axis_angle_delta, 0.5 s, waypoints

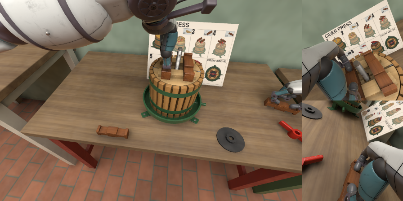R 592 -640 26, 0 1 -100, 51 86 1, 23, tips 24 27 133, 25 87 135, 9 54 93. L 644 -88 249, -2 -10 -99, -98 19 0, 21, tips 24 -29 134, 26 -85 136, 9 -56 80. Base. Camera 255 -5 505, 64 -4 -76, -7 -100 0

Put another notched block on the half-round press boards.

right position: 0.0 0.0 -0.1; rotation: 0.92 -0.38 0.07 0.2; gripper: 1.7; thumb: 0.1 0.4 -0.1; index: 0.1 -0.6 -0.1; middle: 0.0 0.0 -0.2
left position: -0.5 0.7 2.6; rotation: 0.00 -0.01 -1.00 3.3; gripper: 3.1; thumb: 0.0 0.6 0.0; index: -0.1 -0.9 0.0; middle: 0.0 0.1 1.1
base: 0.0 0.0 0.0
